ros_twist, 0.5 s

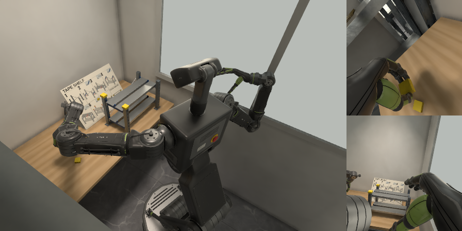R 120 -318 1246, 40 65 -65, 81 7 58, 96, tips 15 -12 123, 21 106 124, 4 106 125, -13 107 122, -28 104 102. L 515 454 927, 0 1 -100, 13 -99 -1, 25, tips 14 -27 124, 24 -67 125, 6 -67 125, -10 -43 56, -22 -42 51. Base. Camera -366 529 1863, 51 -52 -69, -65 -75 8

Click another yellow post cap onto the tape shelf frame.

right_twist: {linear: {x: 0.001, y: -0.001, z: 0.000}, angular: {x: 0.00, y: 0.00, z: 0.00}}
right_gripper: {position: 0.096}
right_thumb: {thumb_x: 0.000, thumb_y: 0.000, thumb_z: 0.000}
right_index: {index_x: 0.000, index_y: 0.000, index_z: 0.000}
right_middle: {middle_x: 0.000, middle_y: 0.000, middle_z: 0.000}
right_ring: {ring_x: 0.000, ring_y: 0.000, ring_z: 0.000}
right_little: {little_x: 0.000, little_y: 0.000, little_z: 0.000}
left_twist: {linear: {x: 0.057, y: -0.210, z: 0.102}, angular: {x: -0.01, y: 0.00, z: -0.49}}
left_gripper: {position: 0.010}
left_thumb: {thumb_x: 0.000, thumb_y: 0.002, thumb_z: 0.002}
left_index: {index_x: 0.000, index_y: -0.002, index_z: 0.000}
left_middle: {middle_x: 0.000, middle_y: 0.000, middle_z: 0.000}
left_ring: {ring_x: 0.000, ring_y: 0.000, ring_z: 0.000}
left_little: {little_x: 0.000, little_y: 0.000, little_z: 0.000}
cmd_vel: {linear: {x: 0.000, y: 0.000}, angular: {z: 0.000}}
